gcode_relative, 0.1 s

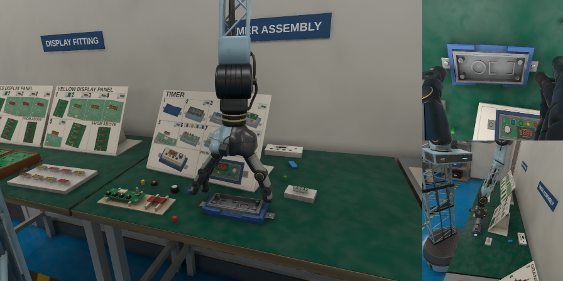R 448 94 843, -6 -4 -100, -62 79 1, 146, tips 0 -88 176, 30 100 174, 0 81 178, -30 100 174. Base. Camera 86 -453 1216, 46 82 -34, 86 -50 -5

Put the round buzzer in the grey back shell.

G91 G1 X-0.2 Y-0.3 Z2.7 A0.0 B0.0 C0.0 S147.4
M100 (index) 0.0 1.3 -0.7
M100 (ring) 0.0 1.3 -0.7
